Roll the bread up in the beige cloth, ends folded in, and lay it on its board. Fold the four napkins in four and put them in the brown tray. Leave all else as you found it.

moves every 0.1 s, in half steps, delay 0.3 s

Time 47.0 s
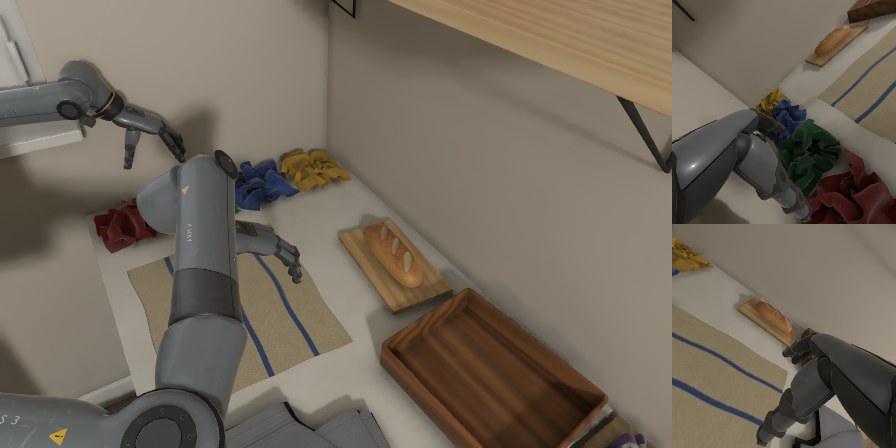C540 R470641388500600500592500539096t517487622i529606624m506607625r482607621e470595291 L398644482500600500408500461096t517513622i529394624m506393625r482393621e293604438

hold
R500496500 L500496500
R500486500e500486500 L500486500e500486500
R500472500e500472500 L500472500e500472500
R500462500e500462500 L500462500e500462500
R499454498e500456500 L499452498e500458500
R500446500e500452500 L499446498e500456500
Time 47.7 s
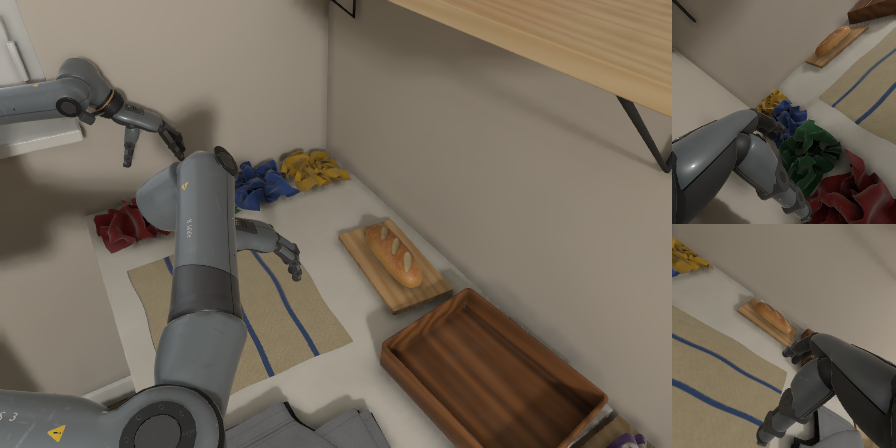C540 R470639388500600500592500539096t517487622i529606624m506607625r482607621e470593291 L398642482500600500408500461096t517513622i529394624m506393625r482393621e293603438

R500452500e500454500 L500452500e500456500
R500454500e500456500 L500456500e500456500
R500454500e500456500 L500456500e500456500
R500456500e500456500 L500456500e500456500
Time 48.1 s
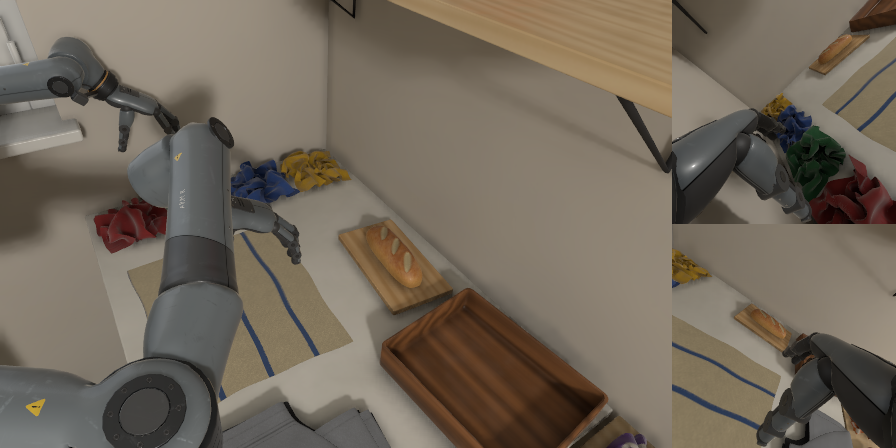C540 R470629388500600500592500539096t517487622i529606624m506607625r482607621e470584291 L398631482500600500408500461096t517513622i529394624m506393625r482393621e293594438

R499456498e500456500 L500456500e500456500
R499456498e500456500 L499456498e500454500
R502456499e500456500 L499456498e500456500
R500460500e500458500 L500460500e500458500
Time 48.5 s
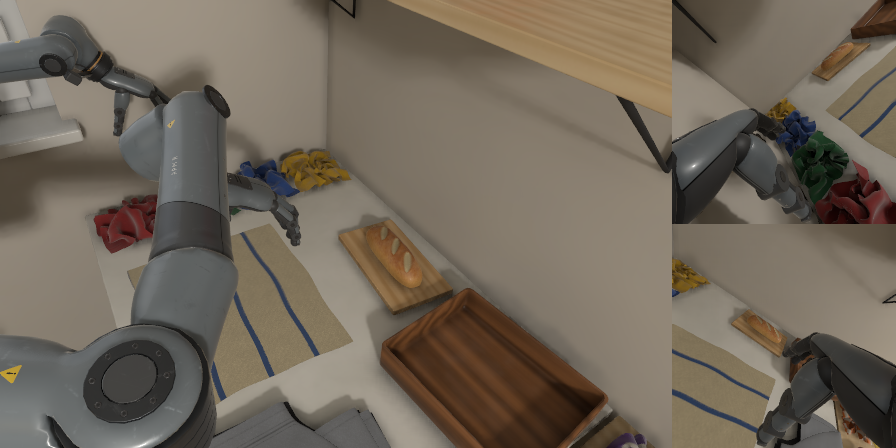C540 R470619388500600500592500539096t517487622i529606624m506607625r482607621e470574291 L398622482500600500408500461096t517513622i529394624m506393625r482393621e294585438

R500460500e500458500 L502460499e500458500
R500462500e500460500 L500462500e500458500
R500470500e500464500 L500470500e500462500
R500482500e500476500 L500482500e500472500
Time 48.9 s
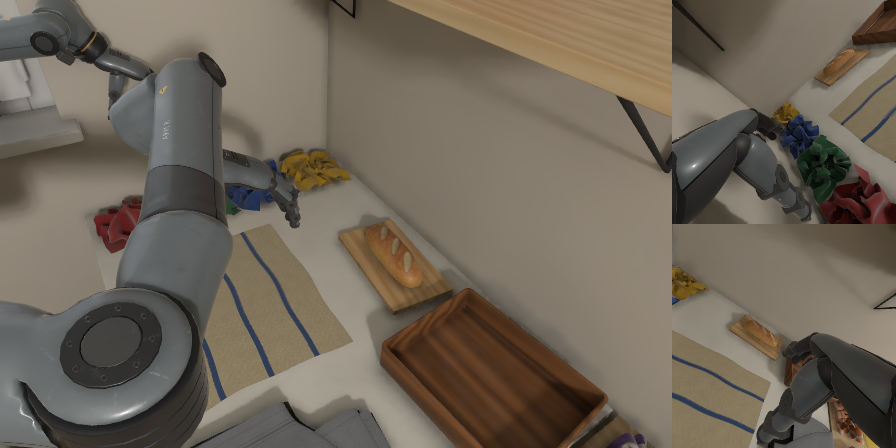C540 R470609388500600500592500539096t517487622i529606624m506607625r482607621e470565291 L398612482500600500408500461096t517513622i529394624m506393625r482393621e293575438

hold
hold
hold
hold
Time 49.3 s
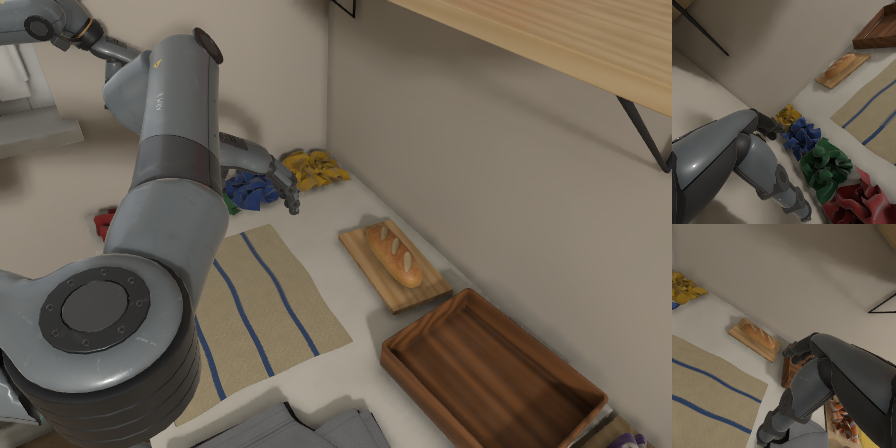C540 R470604388500600500592500539096t517487622i529606624m506607625r482607621e470557291 L398607482500600500408500461096t517513622i529394624m506393625r482393621e293567438

hold
R506504468500498500500
R513512437500494500500
R515516423500494500500
R515514423500494500500
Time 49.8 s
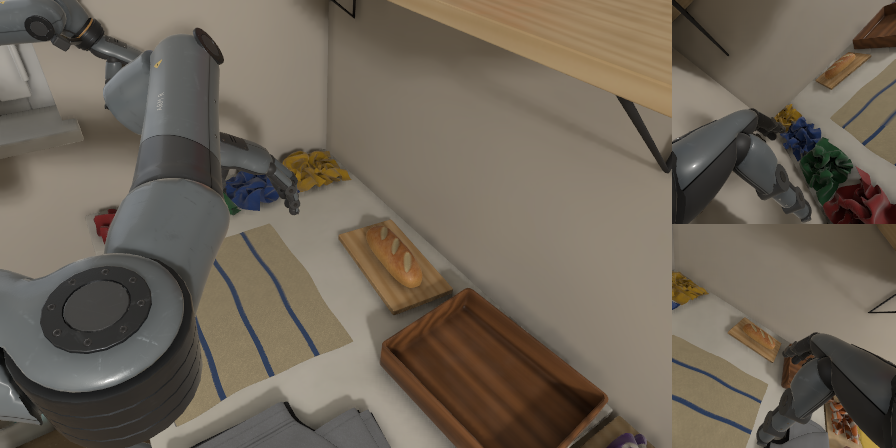C540 R470604388500600500592500539096t517487622i529606624m506607625r482607621e470557291 L398607482500600500408500461096t517513622i529394624m506393625r482393621e293567438

R514514426500494500500
R514514429500494500500
R512514430500494500500
R513514427500494500500
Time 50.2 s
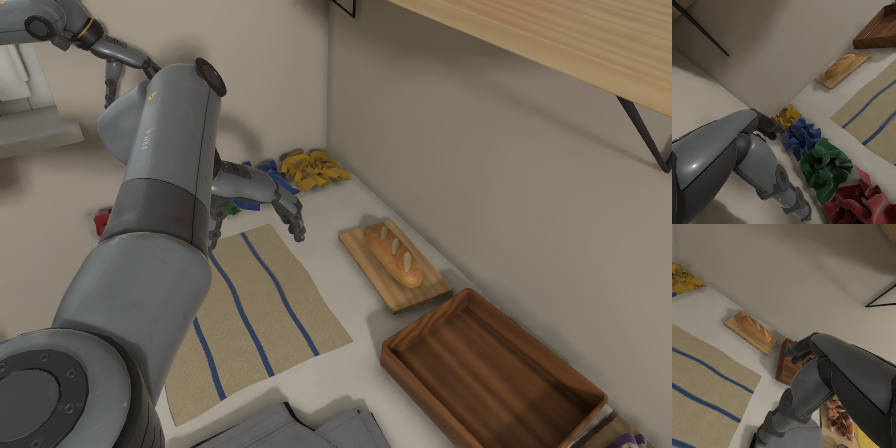C540 R473607373500600500590500543096t517487622i529606623m506607625r482607621e467556274 L398607481500600500408500461096t517513622i529394624m506393625r482393621e293567438

R514514426500494500500
R513512432500496500500
R508508458
R502502486
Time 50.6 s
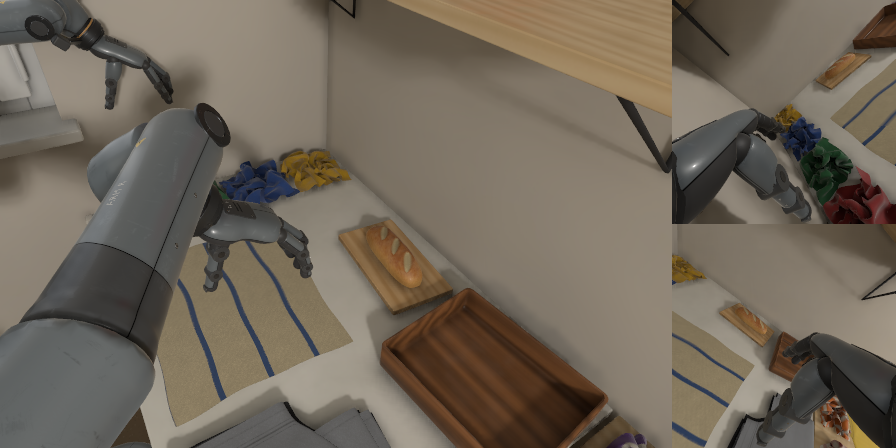C540 R476610358500600500588500547096t517487622i529606623m506607625r482607621e460552256 L398607482500600500408500461096t517513622i529394624m506393625r482393621e293567438

R501500502498500501500
hold
hold
R500500497
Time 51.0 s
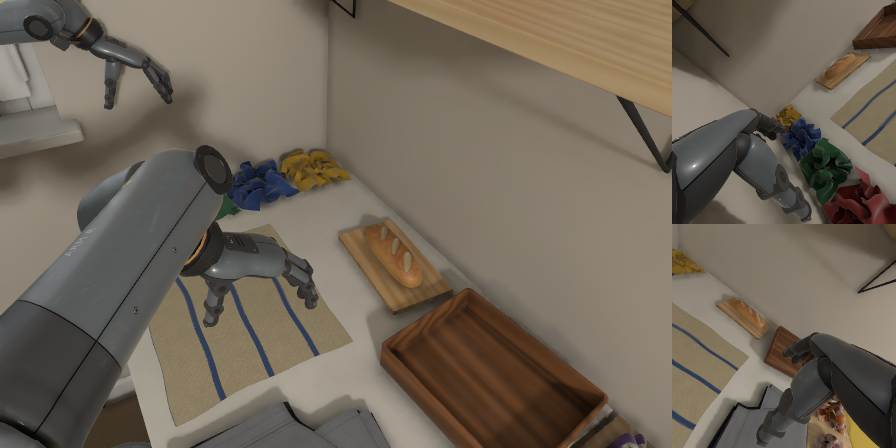C540 R478612348501600500587499549096t517487622i529606623m506607625r482607621e453549247 L398607481500600500408500461096t517513622i529394624m506393625r482393621e293567438

L499498498e507540492
Le520580487
Le531594484
Le539594482
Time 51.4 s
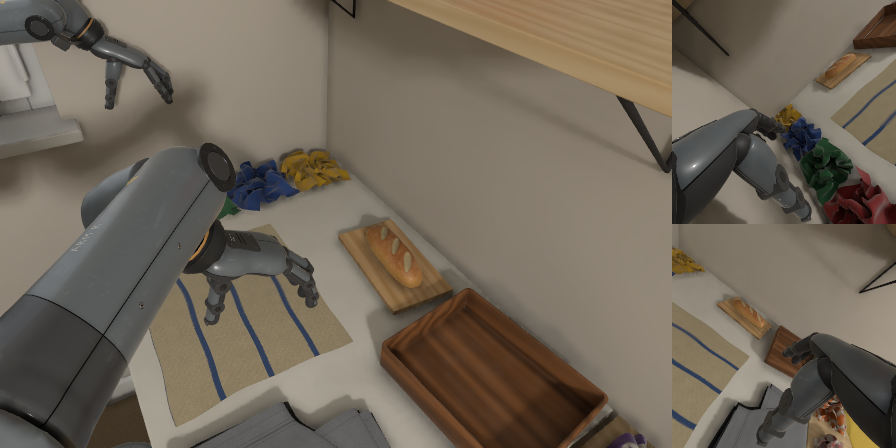C540 R478612349500600500587500549096t517487622i529606623m506607625r482607621e453549247 L398607482500600500408500461096t517513622i529394623m506393625r482393621e293567438

Le548590481
Le554586479
L500498500e563582477
Le570576477
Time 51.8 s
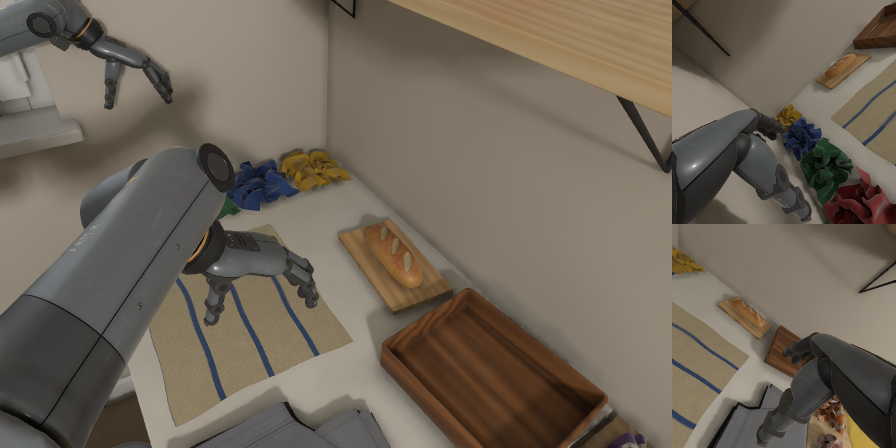C540 R478612349500600500587500549096t517487622i529606623m506607625r482607621e453548247 L398607482500600500408500461096t517513622i529394623m506393625r482393621e299586435

Le573568477
Le553544484
hold
hold
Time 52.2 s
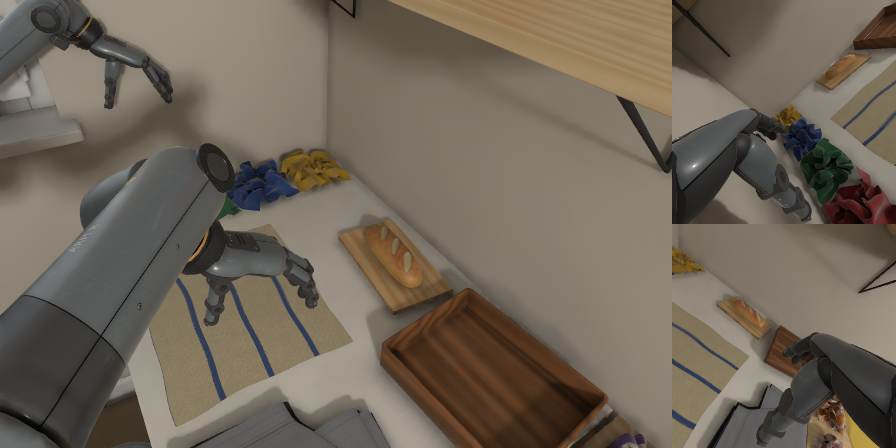C540 R478612348500600500587500549096t517487622i529606623m506607625r482607621e453548247 L398607482500600500408500461096t517513622i529394623m506393625r482393621e313604430

hold
L531508481
L566518465
L578520458
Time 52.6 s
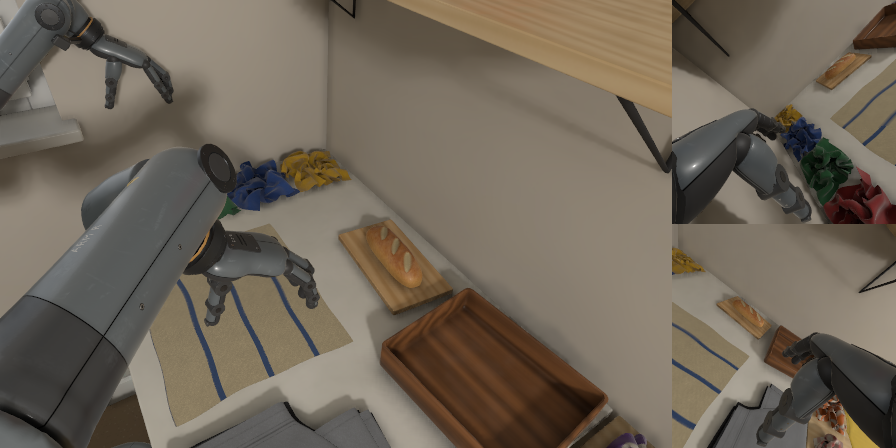C540 R478612348500600500587500549096t517487622i529606623m506607625r482607621e453548247 L398607482500600500408500461096t517513622i529394623m506393625r482393621e320609427

L578520458
L576518457
L574520459
L576520457
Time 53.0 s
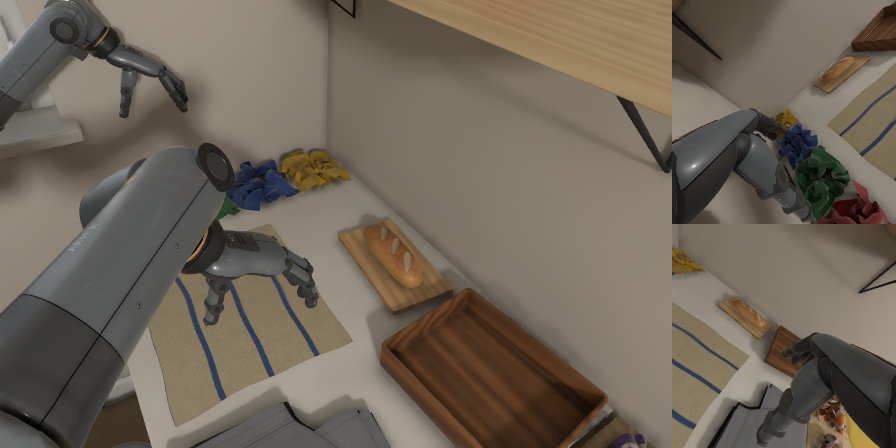C540 R478612348500600500587500549096t517487622i529606623m506607625r482607621e453548247 L409610476499600500408499461096t517513622i529394623m506393625r482393621e323610429

L576520457
L575520460
L576518462500502497500
L578518463
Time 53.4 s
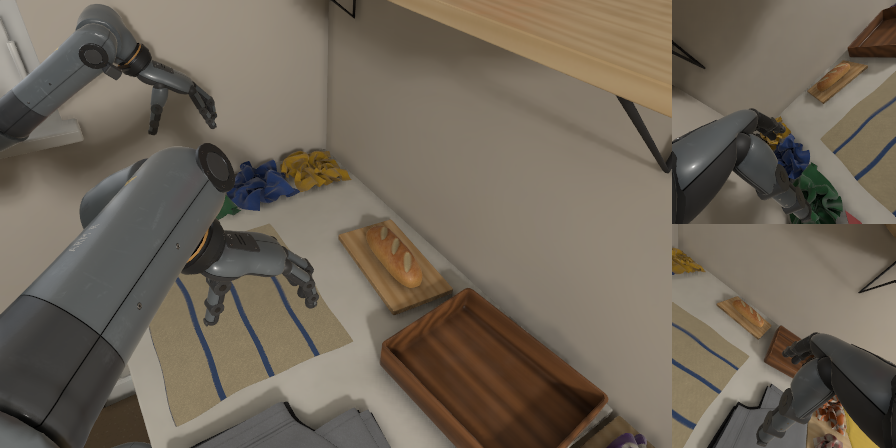C540 R478612348500600500587500549096t517487622i529606623m506607625r482607621e453548247 L426614466499600500408499461096t517513622i529394623m506393625r482393621e332612432

L577518466
L580516469500500497500
L582516472502498496500
L582516475502498493500
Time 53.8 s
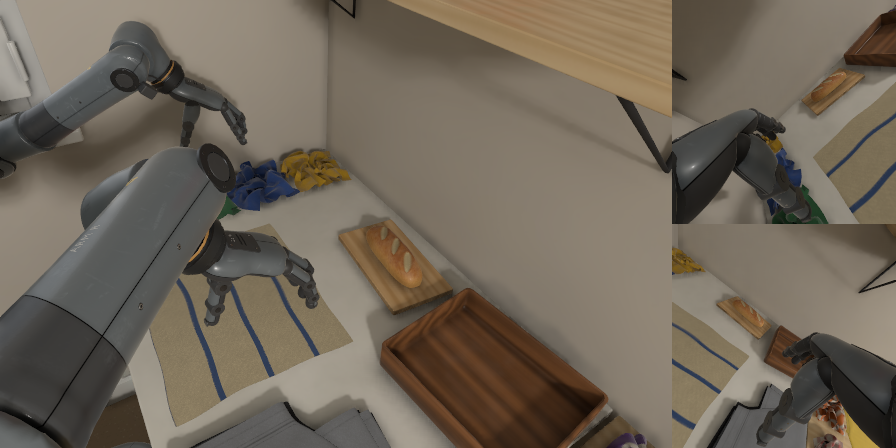C540 R478612348500600500587500549096t517487622i529606623m506607625r482607621e453548247 L443619458500600500408500462096t517513622i529394623m506393625r482393621e343613434

L584516478502498493500
L583516480502498493500
L584514481504498492500
L584514481504500492500
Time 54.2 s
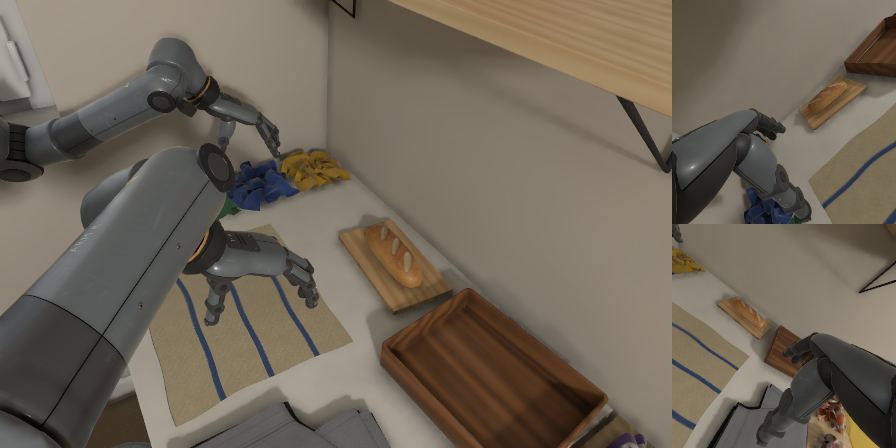C540 R478612348500600500587500549096t517487622i529606623m506607625r482607621e453548247 L461622452502600501408503461096t517513622i529394623m506393625r482393621e357613434

L584514481502500493500
L584514481502498493500
L584514481502498493500
L584516481502498493500
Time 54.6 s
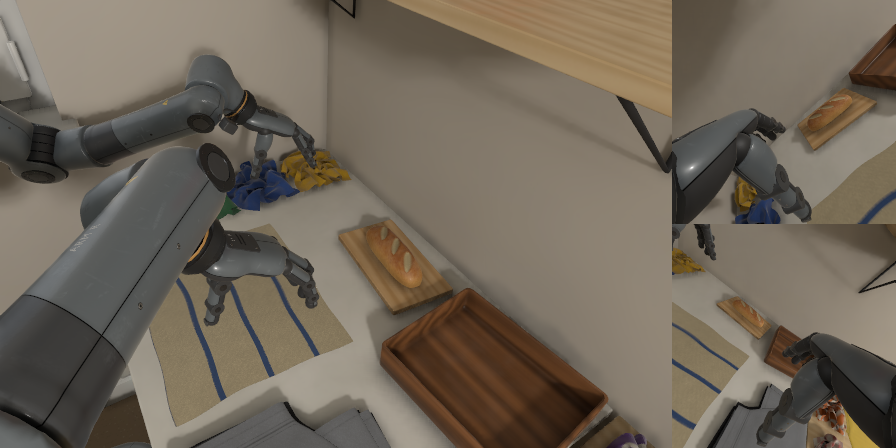C540 R478612348500600500587500549096t517487622i529606623m506607625r482607621e453548247 L480626447507600504409508460096t517513622i529394623m506393625r482393621e371612432

L585516483502498493500
L585514483502498493500
L584514481502498493500
L582516482501498492500
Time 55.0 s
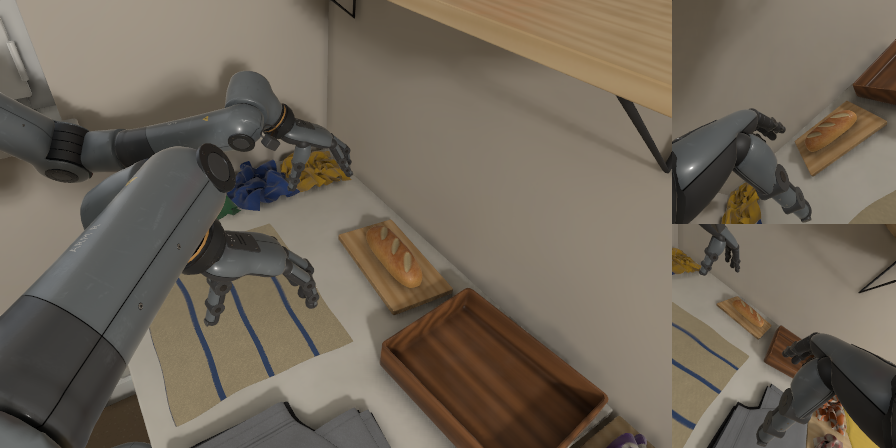C540 R478612348500600500587500549096t517487622i529606623m506607625r482607621e453548247 L501629443511599506409512459096t517513622i529394623m506393625r482393621e389607427

L584516481501498492500
L584516481502498493500e569442475
L578514483502498493500e568436471
L548508494e542458476
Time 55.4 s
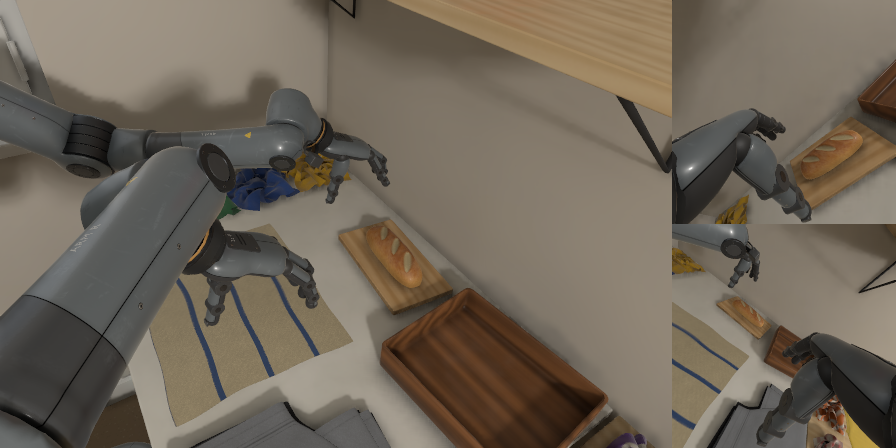C540 R478612348500600500587500549096t517487622i529606623m506607625r482607621e453548247 L520633439515599508411517459096t517513622i529394623m506393625r482393621e403599421

hold
hold
L497500502
hold
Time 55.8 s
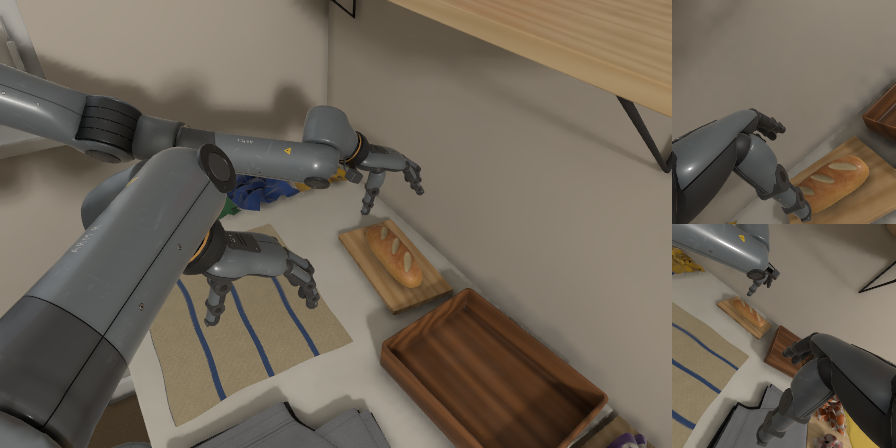C540 R478612348500600500587500549096t517487622i529606623m506607625r482607621e453549247 L533635436518598509411520458096t517513622i529394623m506393625r482393621e413589416

L504500499
L520496500
L532492503
L524492502
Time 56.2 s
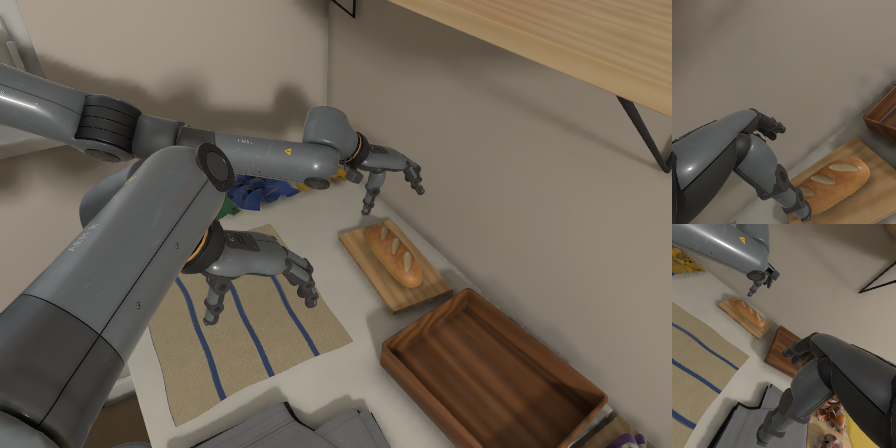C540 R478612348500600500587500549096t517487622i529606623m506607625r482607621e453548247 L533635436519598509412521458096t517513622i529394623m506393625r482393621e413589416

hold
hold
hold
hold
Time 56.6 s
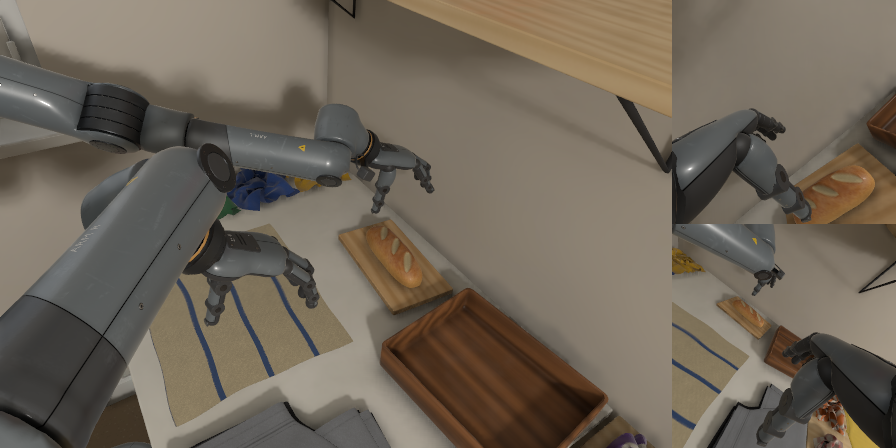C540 R478612348500600500587500549096t517487622i529606623m506607625r482607621e453548247 L538634436518598509411520458096t517513622i529394623m506393625r482393621e418582412

hold
R500504500 L500504500
R500512500e499516498 L500512500e498512501
R500524500e499528498 L500524500e498528501
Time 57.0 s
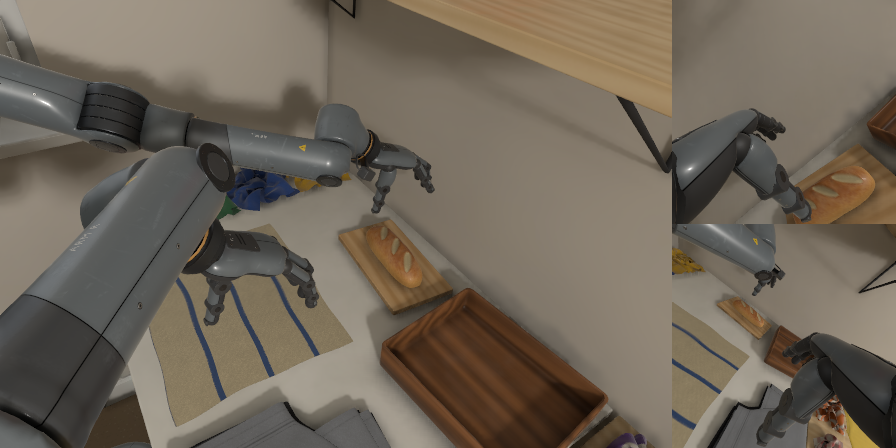C540 R478612348500600500587500549096t517487622i529606623m506607625r482607621e453548247 L538634436519598509412521458096t517513622i529394623m506393625r482393621e418582412

R500536500e499538498 L500538503e498540501
R500546500e499546498 L501548502e500544497
R500556500e500550500 L500556500e501544494
R500552500e500548500 L500552497e502542496
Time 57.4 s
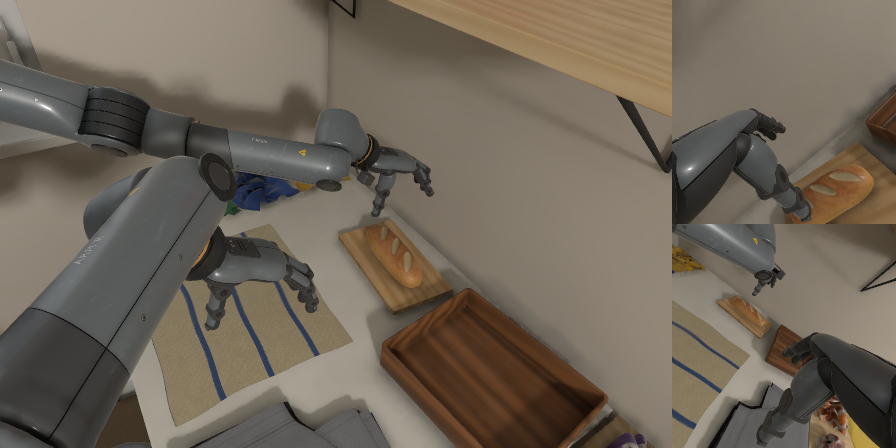C540 R478615348500600500587500549096t517487622i529606623m506607625r482607621e453552247 L538637436519598509412521458096t517513622i529394623m506393625r482393621e418585412

R500544500e500544500 L502544499e500542500
R498542501e500544500 L500540500e500544500
R498546501e500546500 L498544501e499546498
R500544500e499544498 L500544500e499544498
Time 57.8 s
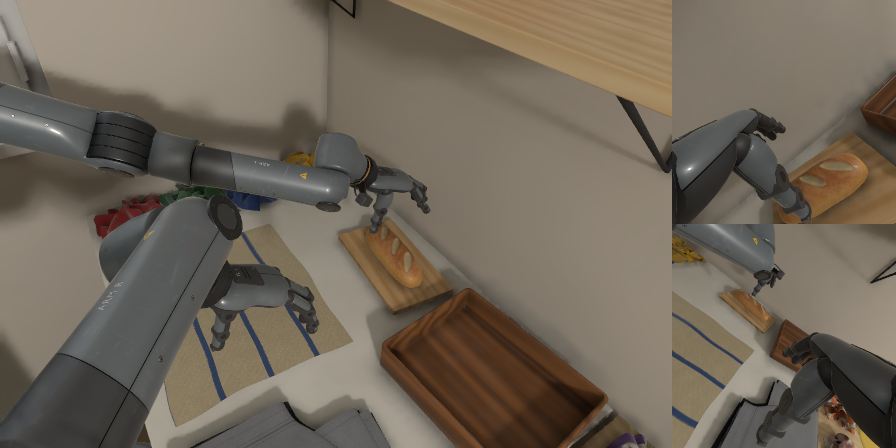C540 R478626348500600500587500549096t517487622i529606623m506607625r482607621e453562247 L538649436518598509412520458096t517513622i529394623m506393625r482393621e419595411

R500542500e499542498 L500544500e500544500
R500540500e499542498 L502540499e498544501
R500544500e499544498 L500542500e498544501
R500544500e499544498 L500544500e500546500
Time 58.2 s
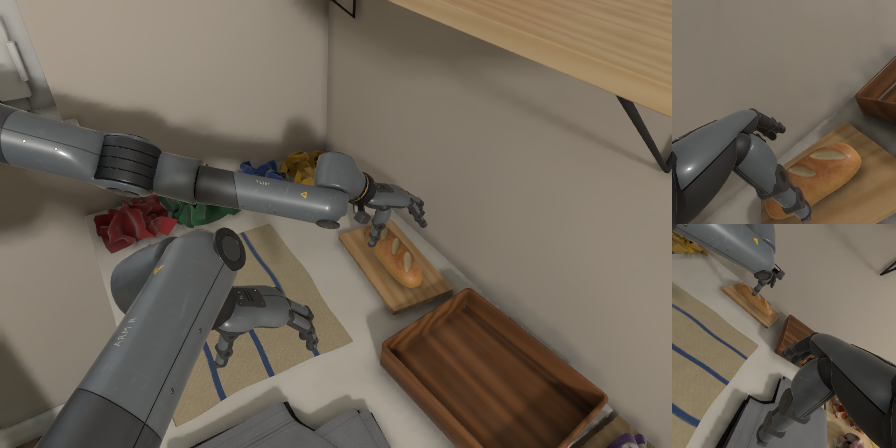C540 R478636348500600500587500549096t517487622i529606623m506607625r482607621e453572248 L538658436518598509412521458096t517513622i529394623m506393625r482393621e419604411

R500538500e499542498 L500540500e497546502
R500528500e499534498 L500528500e495544506
R497514500e499518498 L498512501
hold
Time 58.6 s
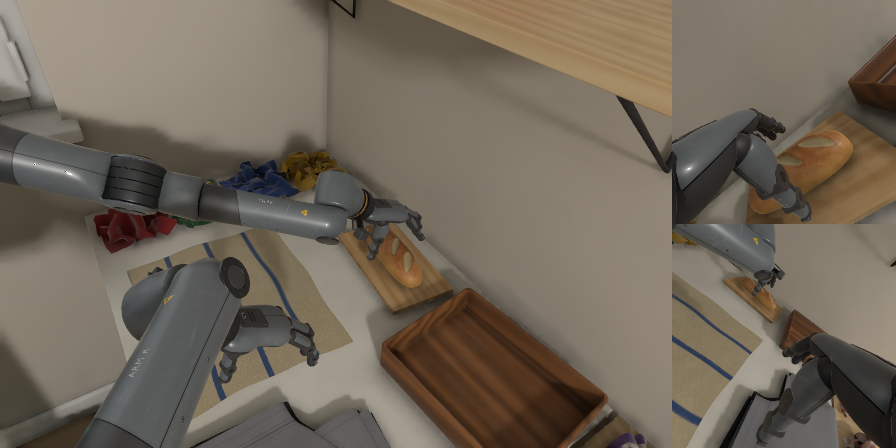C540 R478646348500600500587500549096t517487622i529606623m506607625r482607621e453582248 L538668436519598509412521458096t517513622i529394623m506393625r482393621e419614411

hold
R500502500
hold
Lm500501500r500501500
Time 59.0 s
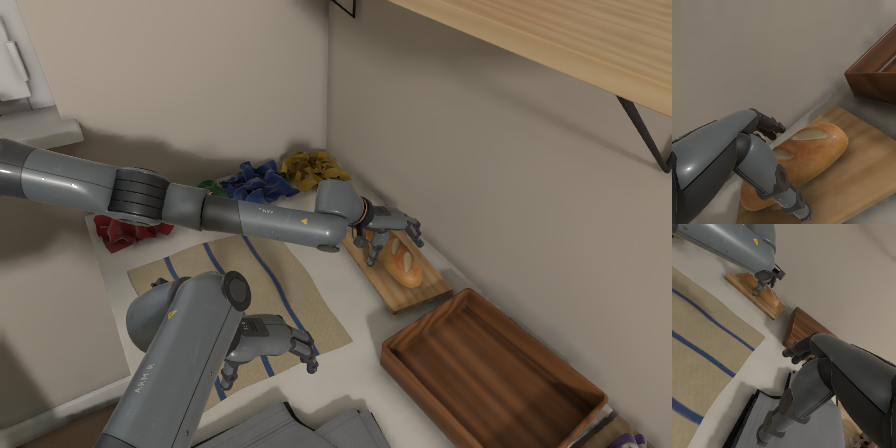C540 R478649348500600500587500549096t517487622i529606623m506607625r482607621e453586247 L538671436519598509412521458096t517513622i529394623m506393625r482393621e418620412

Lt500495502i499506501m500506500r501506500
Lt500489502i499511501m500512500r501512500
L500500500i499511501m500512500r501512500
Lt500489500i499512500m500512500r501512500
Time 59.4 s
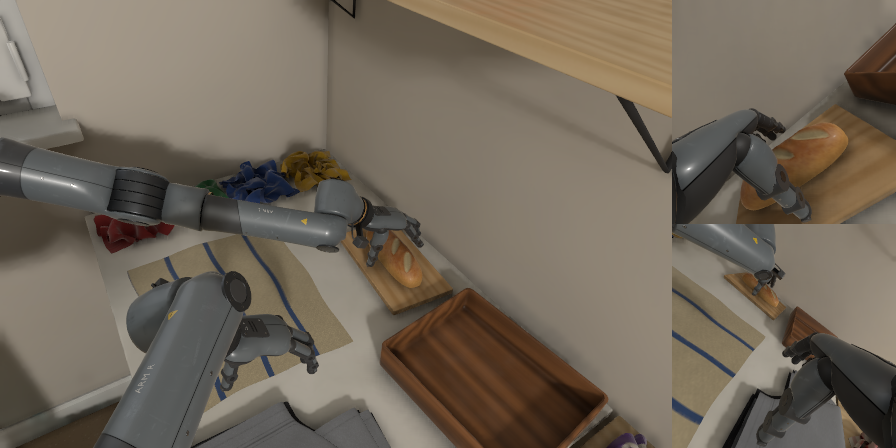C540 R478650348500600500587500549096t517487622i529606623m506607625r482607621e453586247 L538671436519598509412521458096t517513622i529394623m506393625r482393621e418619412

Lt500490500i499512500m500512500r501512500
Lt500490500i499511500m500512500r501512500
Lt500489500i499511500m500512500r501512500
Lt500494500i499511500m500512500r501511500
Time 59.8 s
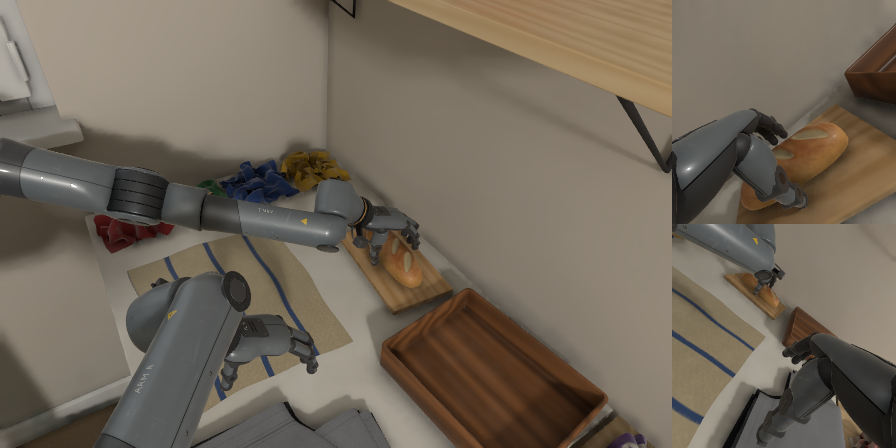C540 R478650348500600500587500549096t517487622i529606623m506607625r482607621e453586247 L538671436519598509412521458077t517501624i528408625m506407625r483407621e419619412

Lt500497500i500500499m500499500r500500499
Lt500492500i500500499r500501500
Lt500489500m500497499r500499500
Lt500489500i500505500m500503499
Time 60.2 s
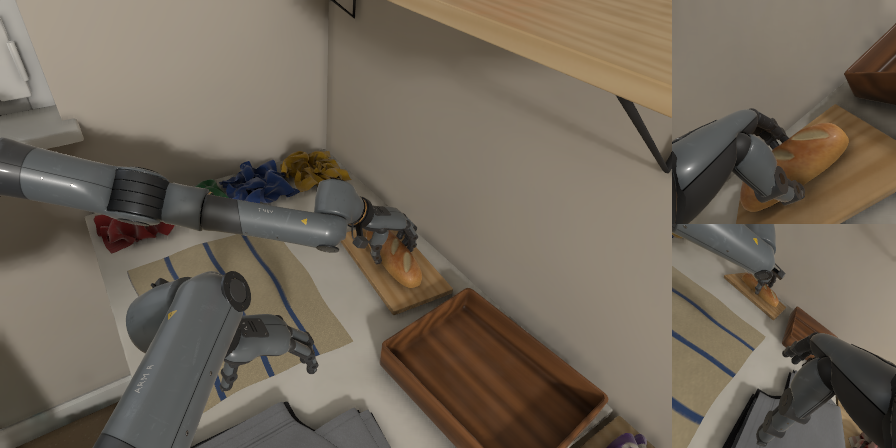C540 R478650348500600500587500549096t517487622i529606623m506607625r482607621e453586247 L538671436519598509412521458059t517495624i527420625m506420625r485421621e419619412

Li500506500
Li500507500m500504500
hold
hold
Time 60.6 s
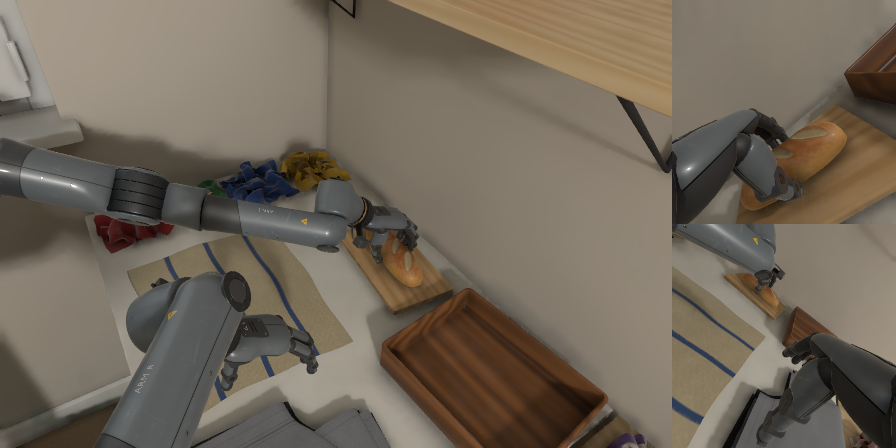C540 R478650348500600500587500549096t517487622i529606623m506607625r482607621e453586247 L538671436519598509412521458057t517491624i527418624m506417624r484419621e419619412

Lr500502500
hold
Lt501490500i500506500m500503500
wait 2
R500496500 L500496500
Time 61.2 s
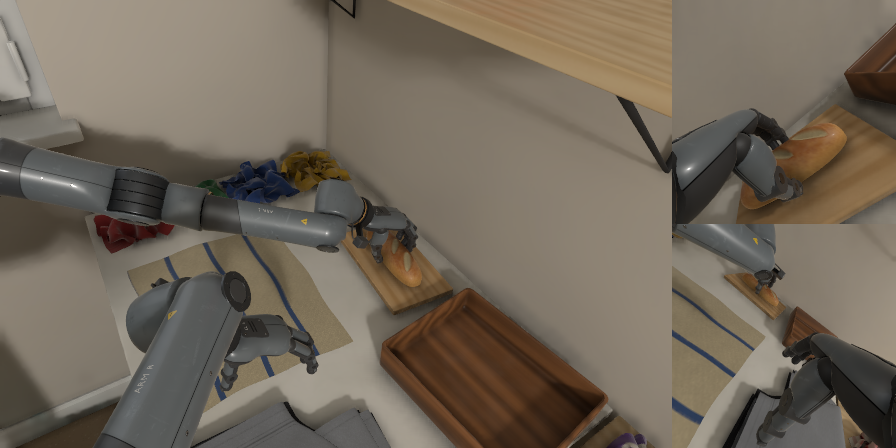C540 R478650348500600500587500549096t517487622i529606623m506607625r482607621e453586247 L538671436519598509412521458053t517490624i527421625m506420625r485421621e419619412

R500484500e499486498 L500486500e498488501
R500470500e500470500 L500472500t501491499i500507499m500504499r500502500e499472498
R500458500e500460500 L500456500e498464501
R497454500e499460498 L499454498t501492498i500507499m500505499e496466505
R500458500e499464498 L497458500t500494499i500505500m500505500r500502500e498468504
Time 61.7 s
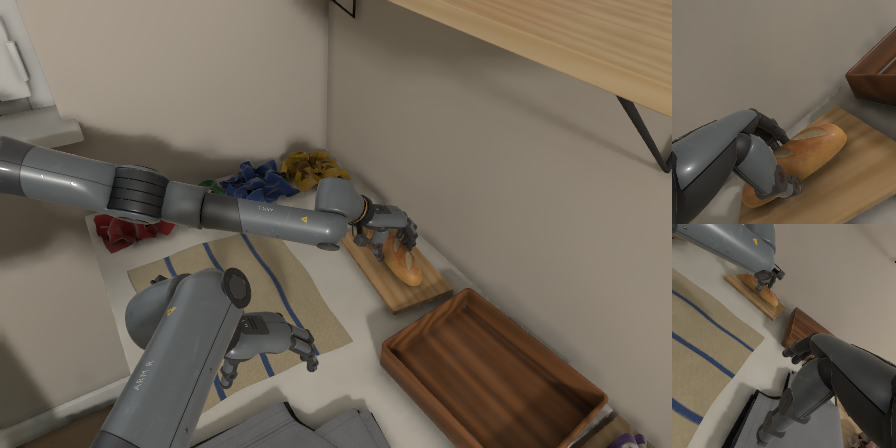C540 R478647348500600500587500549096t517487622i529606623m506607625r482607621e453585247 L538669436518598509412521458049t517487624i526422625m506421625r485422621e418619412

R500462500e500464500 L498462501t500495499i500504500m500505500e497464500
R500502500e500498500 L500502500t499496500e500494497
Re500518500 Lt500496500r500502499e500518500
Lt500496500i500501500
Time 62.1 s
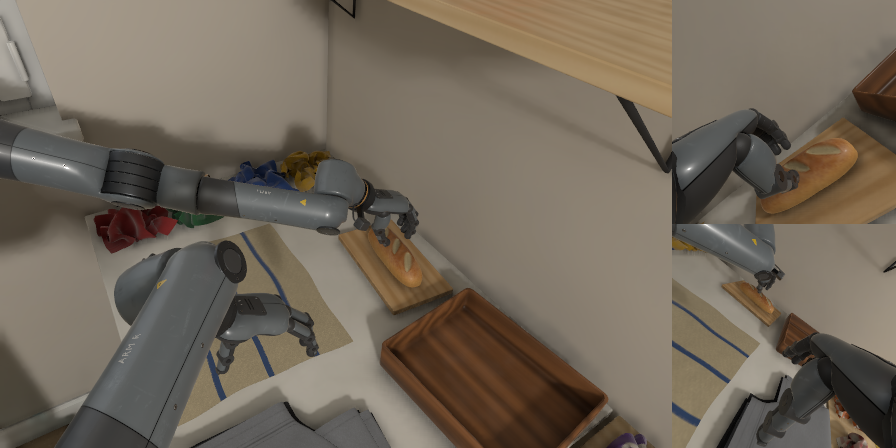C540 R478637348500600500587500549096t517487622i529606623m506607625r482607621e453575247 L538659436519598509412521458031t518476622i526431624m506428624r485424621e418609412

hold
Lt500497500
Lt499506501i500497501m500499501r500502501
Lt499508501i500495501m500497501r500500501
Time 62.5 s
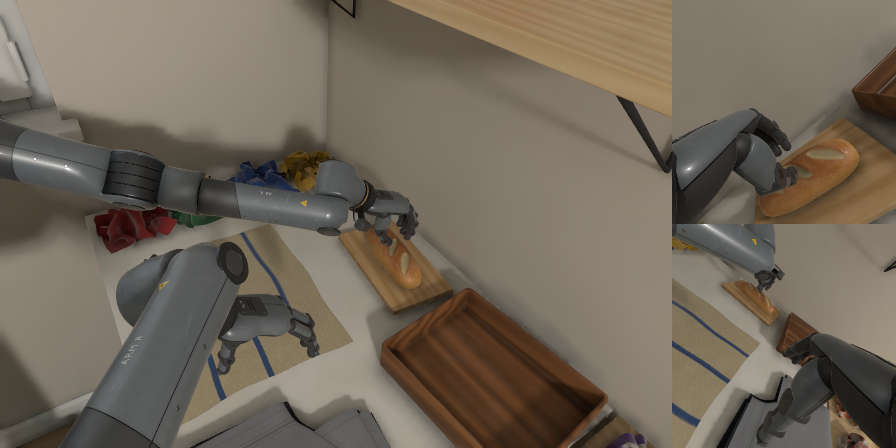C540 R478639348500600500587500549096t517487622i529606623m506607625r482607621e453577247 L538661436518598509412521458025t518472622i525432624m506429624r485426620e418611412

R500500500e500504500 L502500499e498508504
R500498500e499508498 Le498516507
Re499512498 Li500499500e498522507
Re499514498 Le497524510
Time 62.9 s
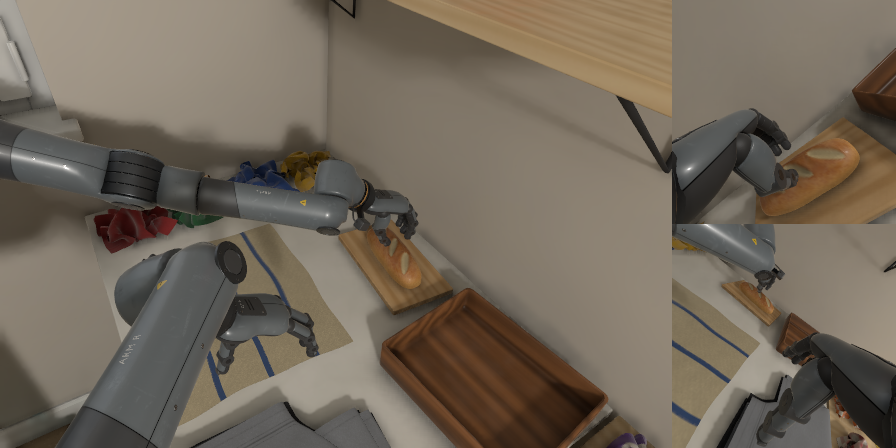C540 R478639348500600500587500549096t517487622i529606623m506607625r482607621e453577247 L538661436519598509412521458033t517477623i526429625m506428625r485427621e418611412

Re498516497 Le497528510
Re496520498 Le497532510
R500498500e496524498 Le500534510
Re497526500 L500496500e500534510
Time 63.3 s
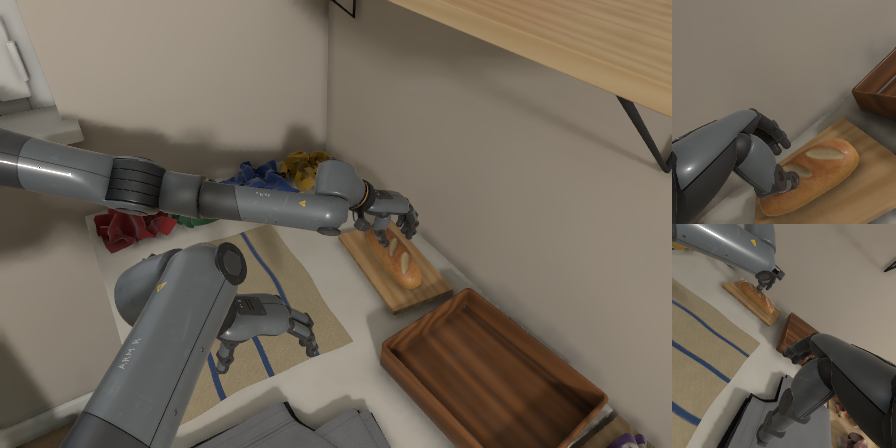C540 R478639348500600500587500549096t517487622i529606623m506607625r482607621e453579247 L538661436519598509412521458036t517479623i526427625m506427625r485426621e418616414

Re497526500 Le500534507
Re497526500 Le502534506
Re497526500 Le502532506
Re497526500 L500500500e502528506
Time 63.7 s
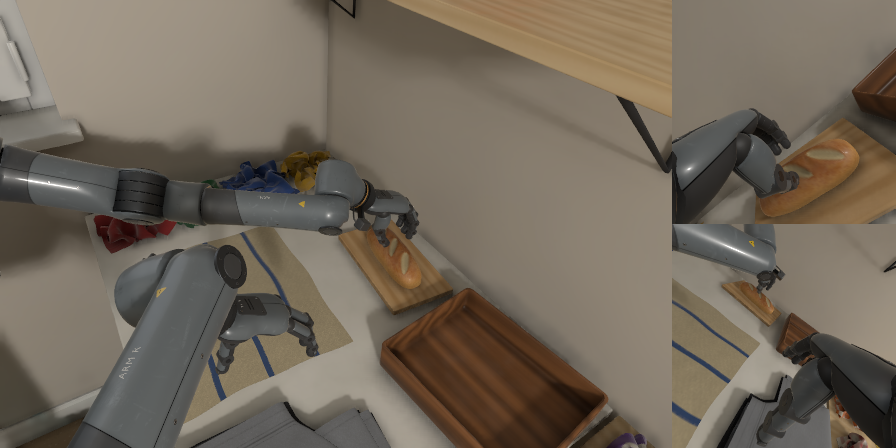C540 R478639348500600500587500549096t517487622i529606623m506607625r482607621e452584246 L538661436519598509412521458036t517479623i526427625m506427625r485426621e417623416

R498500501e498526501 Le502524506
Re498522501 Le502522503
Re498520501 Le502520503
L500500500
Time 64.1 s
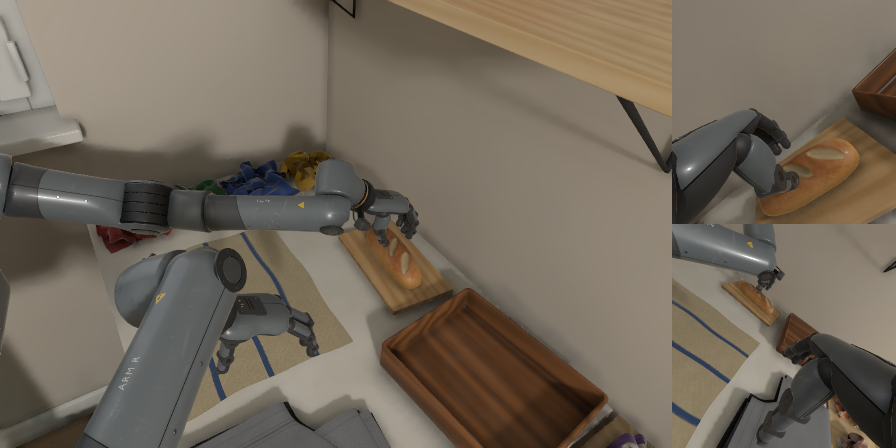C540 R478639348500600500587500549096t517487622i529606623m506607625r482607621e451591246 L538661436519598509412521458036t517479623i526427625m506427625r485426621e418631418

Re500512500 Le501510502
hold
hold
L500500500
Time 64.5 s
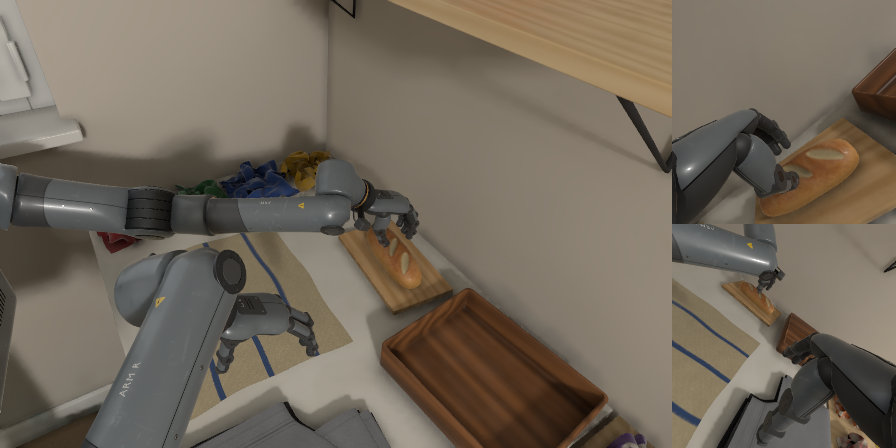C540 R478638348500600500587500549096t517487622i529606623m506607625r482607621e451594247 L538661436519598509412521458036t517479623i526427625m506427625r485426621e418634418

hold
hold
hold
Lt500504500i500496500m500496500r500496500
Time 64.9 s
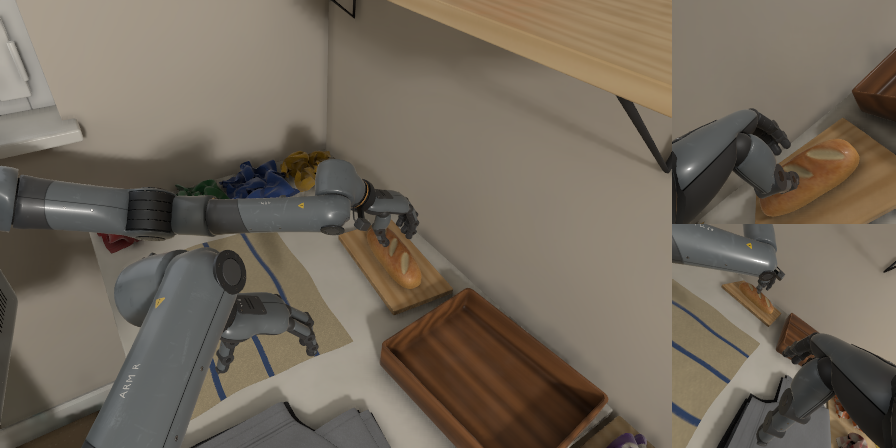C540 R478639348500600500587500549096t517487622i529606623m506607625r482607621e451595247 L538661436519598509412521458036t517479623i526427625m506427625r485426621e419635419

Lt500510500i501490500m500491500r499491500
Lt500515500i501486500m500486500r499487500
Lt500517500i502483500m500483500r499485500
Lt500517501i501485500m500482500r498483500
Lt500515500i501485500m500485500r499484499
Lt500510499
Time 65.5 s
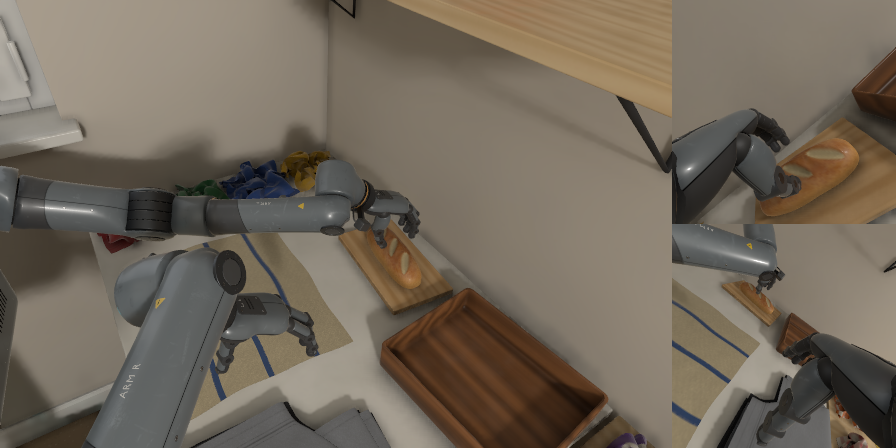C540 R478639348500600500587500549096t517487622i529606623m506607625r482607621e451595247 L538661436519598509412521458054t517488624i527418625m506418625r484418621e419635419

hold
Li500499500
hold
hold
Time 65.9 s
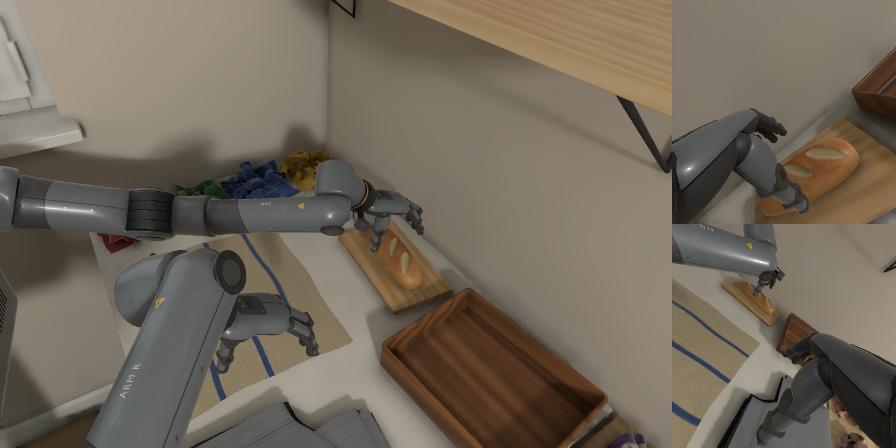C540 R478639348500600500587500549096t517487622i529606623m506607625r482607621e451595247 L538661436519598509412521458092t516507624i529398625m506398625r482398621e419635419

L500506500498500504500
L500510500496500508500
L502510499494502509500
L502510499496502508500
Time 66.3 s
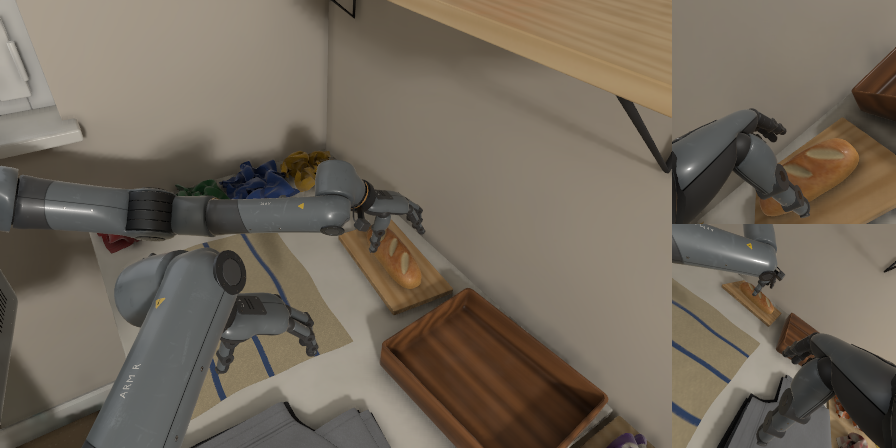C540 R478639348500600500587500549096t517487622i529606623m506607625r482607621e451595247 L538662436517598509411519458095t516509623i529397625m506397625r482397621e419634418

L502510499496500508500
L501512502496500508500
L501510502496500508500
L500510500496500508500
